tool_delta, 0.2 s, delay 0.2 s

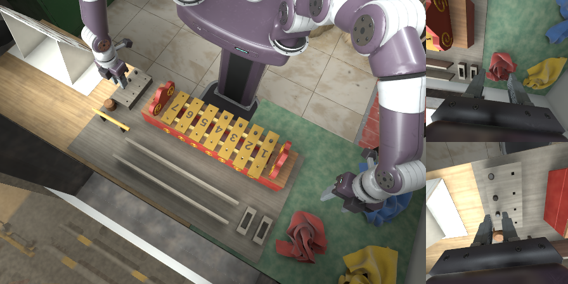R -309 812 541, 0 100 1, 88 0 -48, 24. L 363 669 89, -6 99 -8, 87 1 -49, 50. Base. Camera 1675, 4 93 35, 100 -5 0

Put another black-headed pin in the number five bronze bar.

R499500514 L500500500 B500500500
